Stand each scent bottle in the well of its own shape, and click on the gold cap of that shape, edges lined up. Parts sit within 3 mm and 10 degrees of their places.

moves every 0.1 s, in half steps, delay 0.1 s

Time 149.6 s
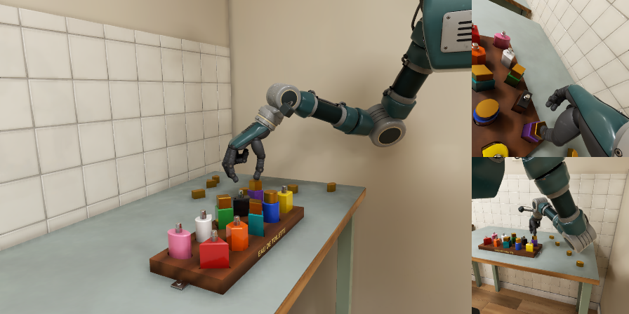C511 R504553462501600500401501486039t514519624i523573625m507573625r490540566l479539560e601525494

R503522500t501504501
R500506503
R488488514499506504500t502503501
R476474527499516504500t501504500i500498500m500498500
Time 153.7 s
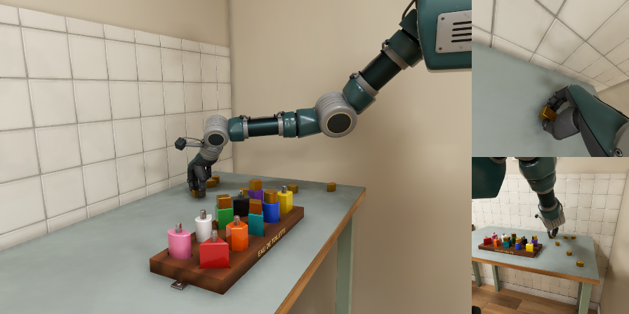C511 R468574504500600500445501583016t515532624i523564625m506563625r490541557l478541552e565516478

R521458460500450500500
R527462454500442500500e554514542
R527468454500440500500r499502499e548506545
R525476456500438500500e543500542
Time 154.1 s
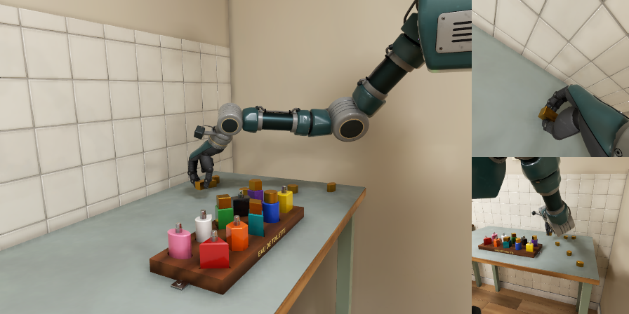C511 R473565495500600500416500554016t515532624i523564625m506563625r490542556l478542551e578520488

R522480456500438500500
R521482457499438502500
R521484457497438500500
R523484459498440499500
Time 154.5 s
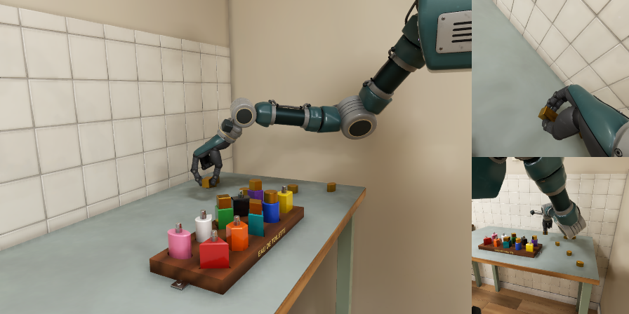C511 R478562487500600500401500516016t515532624i523564625m506563625r490543556l478542551e583519493

R521484460500440500500
R520484462500438500500
R520484462500438500500
R520486462497440500500
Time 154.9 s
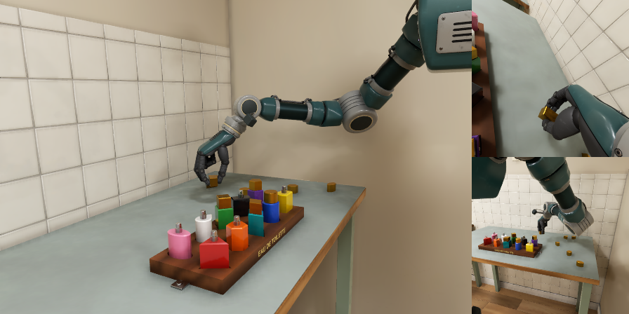C511 R483559478500600501406500466016t515532624i523564625m506563625r490543556l478542551e586514501

R521486460498440499500t500512497
R521486460500438500500
R520486459500438500500
R521488460498440499500
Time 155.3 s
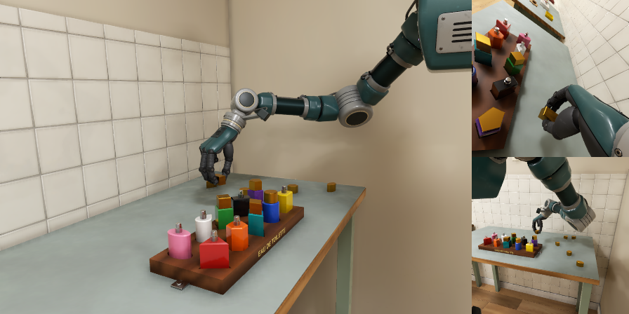C511 R487556471500600500426500433016t514532624i523563625m506563625r490543556l478542551e584512503

R523486459500440500500
R524488457500438500500
R524486454500438500500
R525486453500440500500
